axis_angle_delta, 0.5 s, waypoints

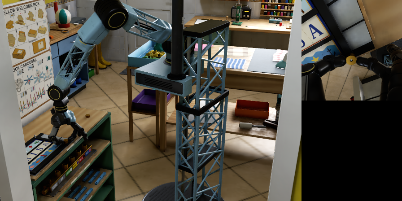R 361 556 37, 0 -3 -100, -23 -97 3, 22, tips 0 -25 157, 30 95 176, 0 21 160, -30 95 176. Base. Camera -979 1643 978, 55 -74 -40, -80 -59 -1

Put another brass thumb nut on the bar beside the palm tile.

position: 0.1 0.0 0.0; rotation: -0.72 0.44 -0.53 0.3; gripper: 3.2; thumb: 0.0 -0.4 0.0; index: 0.0 2.6 -1.6; middle: 0.0 0.7 0.0; ring: 0.0 2.8 -1.8
base: 0.0 0.0 0.0
